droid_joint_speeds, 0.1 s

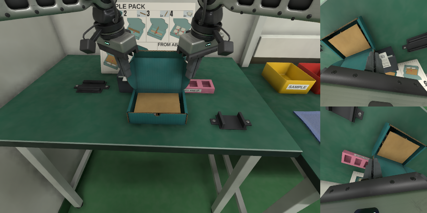R joints 111 23 -104 75 -75 79 15, 554 -92 129, 19 10 -98, -57 82 -3, 2. L joints 111 24 -105 73 -73 78 8, 561 104 129, 18 -11 -98, 63 78 3, 3. Torso joints 256. Base. Head 0 40. Camera 125 0 359, 77 0 -64, 0 -100 0

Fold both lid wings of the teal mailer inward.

[0.14, 0.04, -0.15, 0.47, -0.28, -0.25, 1.47, 0.96, 0.16, 0.00, -0.18, 0.46, -0.28, -0.22, 1.46, 0.96, 0.000, 0.000, 0.000, 0.00, 0.00, 0.00]
